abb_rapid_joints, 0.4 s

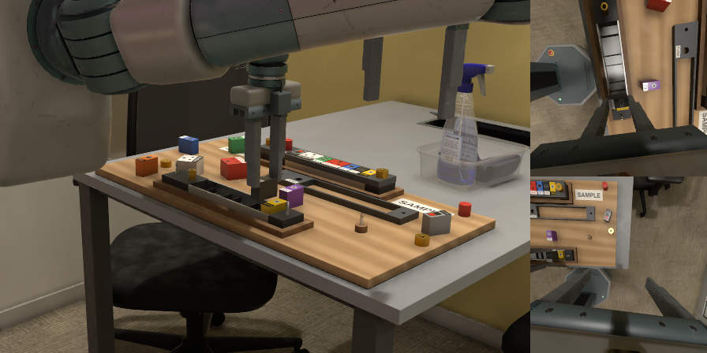R joints 113 59 -93 121 -71 98 -117, 483 -310 289, 0 0 -100, 0 -100 0, 128. L joints 88 16 -94 116 86 -87 17, 465 -12 99, 0 0 -100, 99 12 0, 44. Torso joints 631. Camera -300 -988 497, 59 75 -30, 79 -61 2
T_ROB_R: MoveAbsJ [112.6,58.9,-92.5,120.8,-71.4,98.4,-117.0], vmax, fine, tool0;
T_ROB_R: g_MoveTo 128.0;
T_ROB_L: MoveAbsJ [88.2,15.9,-94.0,116.3,86.4,-86.7,17.2], vmax, fine, tool0;
T_ROB_L: g_MoveTo 43.6;
Set_torso [630.7];

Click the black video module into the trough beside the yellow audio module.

T_ROB_L: MoveAbsJ [85.9,15.7,-95.8,115.6,83.5,-85.5,16.5], vmax, fine, tool0;
T_ROB_L: g_MoveTo 33.7;
